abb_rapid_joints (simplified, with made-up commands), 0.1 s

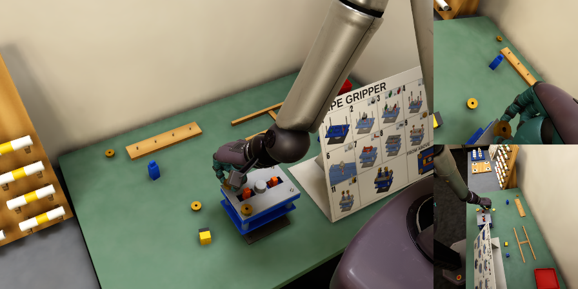R joints 17 52 30 129 25 -38 -38, 447 87 127, 0 1 -100, 99 13 0, 7, tips 15 32 123, 16 64 125, 6 43 67, -10 40 59, -21 40 54. Torso joints 826. Camera 64 432 807, 53 -43 -73, -63 -78 0
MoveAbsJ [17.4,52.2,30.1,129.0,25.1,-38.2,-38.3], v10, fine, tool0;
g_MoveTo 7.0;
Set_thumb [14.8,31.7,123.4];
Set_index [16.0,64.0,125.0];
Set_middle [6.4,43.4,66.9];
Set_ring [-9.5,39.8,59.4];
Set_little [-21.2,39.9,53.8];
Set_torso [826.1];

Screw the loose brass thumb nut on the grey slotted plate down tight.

MoveAbsJ [7.7,53.2,32.1,125.9,56.4,-51.5,-30.2], v400, fine, tool0;
g_MoveTo 0.0;
Set_thumb [17.8,50.7,116.4];
Set_index [19.0,43.0,117.0];
Set_middle [6.4,43.4,63.9];
Set_ring [-9.5,40.8,57.4];
Set_little [-21.2,40.9,51.8];
